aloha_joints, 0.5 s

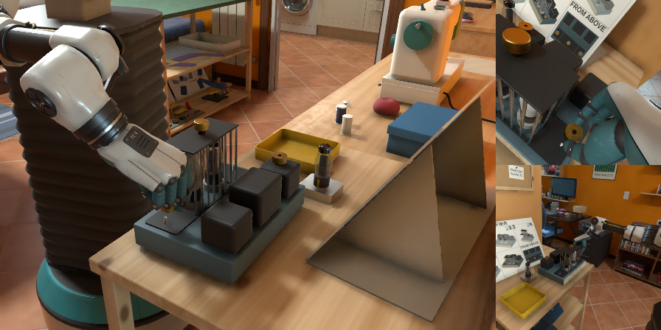R joints 16 61 69 82 -62 -18, 456 -591 871, 0 23 -97, 100 -2 0, 9, tips 15 30 124, 15 63 125, 6 44 66, -10 41 58, -21 39 53. Torso joints 344. Base. Camera 703 -1124 1239, -21 86 -47, 97 24 2
[0.280, 1.063, 1.203, 1.427, -1.076, -0.319, 0.09, 0.015, 0.030, 0.124, 0.015, 0.063, 0.125, 0.006, 0.044, 0.066, -0.010, 0.041, 0.058, -0.021, 0.039, 0.053, 0.344, 0.000, 0.000, 0.000]

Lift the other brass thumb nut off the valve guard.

[0.695, 0.839, 0.951, 0.992, -1.173, -0.166, 0.00, 0.019, 0.060, 0.112, 0.021, 0.033, 0.111, 0.006, 0.045, 0.063, -0.011, 0.042, 0.056, -0.021, 0.041, 0.051, 0.344, 0.000, 0.000, 0.000]
